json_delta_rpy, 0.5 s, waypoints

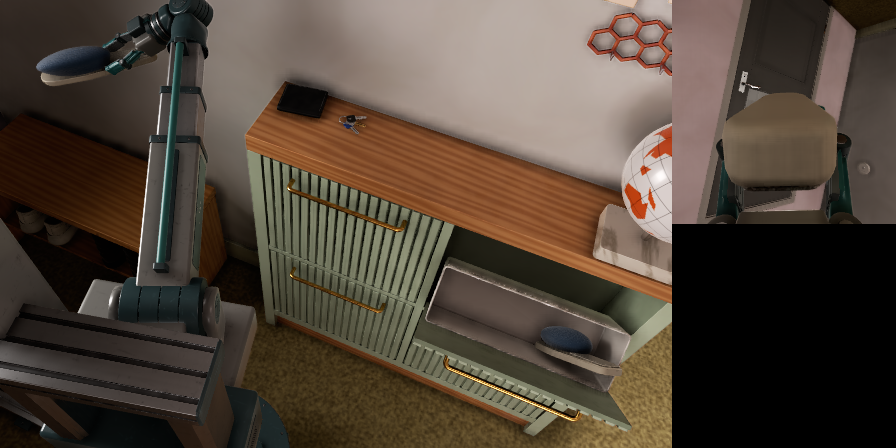R 594 304 1179, -24 82 -52, -88 -41 -24, 47. Base. Camera -367 -332 2031, 58 6 -81, 17 -98 5

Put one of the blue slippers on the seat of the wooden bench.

{"arm": {"position": {"x": 19.1, "y": 50.7, "z": -195.2}, "rotation": {"roll": -3.7, "pitch": 4.0, "yaw": -12.7}, "grip": 0.40}}
